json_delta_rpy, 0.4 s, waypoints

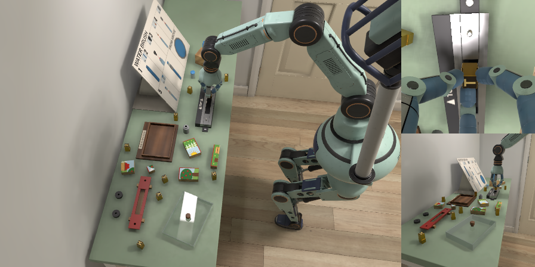R 527 10 65, 4 -4 -100, -93 36 -5, 12, tips 0 -13 146, 16 9 146, -9 5 146. Base. Camera 251 1000 1243, 17 -54 -82, -95 -30 0

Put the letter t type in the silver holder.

{"arm": {"position": {"x": -0.1, "y": -2.3, "z": -9.9}, "rotation": {"roll": -0.1, "pitch": -0.2, "yaw": -0.1}, "grip": 0.00, "thumb": {"thumb_x": 1.0, "thumb_y": 9.1, "thumb_z": -4.6}, "index": {"index_x": -10.2, "index_y": -8.7, "index_z": -6.0}, "middle": {"middle_x": 7.1, "middle_y": -4.9, "middle_z": -4.1}}}
